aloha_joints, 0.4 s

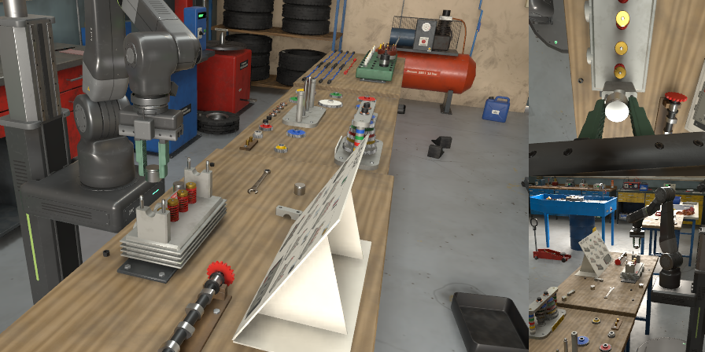R joints 33 19 97 0 64 49, 353 -270 1024, 0 0 -100, 99 13 0, 30. Torso joints 445. Base. Camera 797 -1052 1400, -25 88 -40, 96 29 5
[0.581, 0.327, 1.692, 0.000, 1.124, 0.856, 0.28, 0.445, 0.000, 0.000, 0.000]

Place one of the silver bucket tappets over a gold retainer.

[0.522, 0.393, 1.811, 0.008, 0.932, 1.031, 0.00, 0.445, 0.000, 0.000, 0.000]
